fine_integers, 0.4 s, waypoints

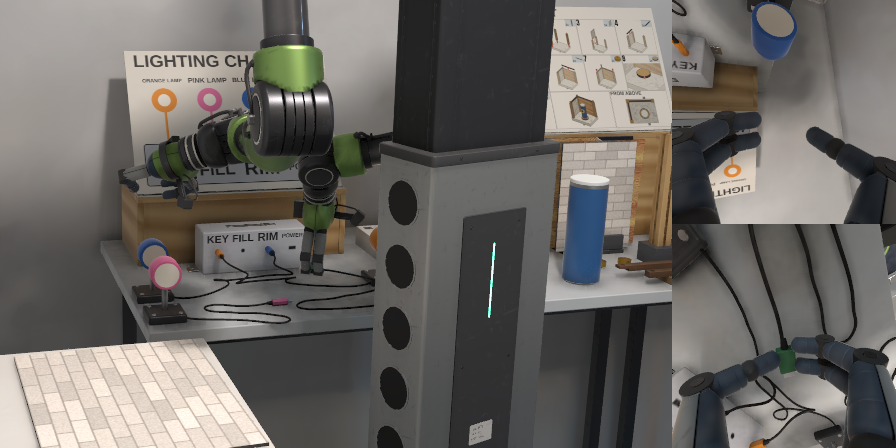R 323 -46 41, 2 4 -100, -73 68 1, 11, tips 0 -12 126, 12 15 131, -12 17 130. L 446 229 200, 82 2 -57, 6 99 13, 43, tips 0 31 129, 12 -30 131, -12 -30 130. Base. Camera -1281 1110 644, 78 -58 -25, -59 -81 4
32284,-4619,4100,-12359,28504,418,1145,0,-1208,12627,1151,1543,13114,-1151,1750,12954,44584,22862,20026,1418,21797,1004,4337,0,3057,12920,1152,-2987,13081,-1151,-2993,13043,0,0,0

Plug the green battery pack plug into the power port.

37418,-6703,4768,-2156,30758,1178,0,0,286,11630,1151,-5,12163,-1151,501,12305,44641,22890,19983,1416,21798,998,4338,0,3028,12946,1151,-2997,13073,-1152,-3004,13035,-21,3,0
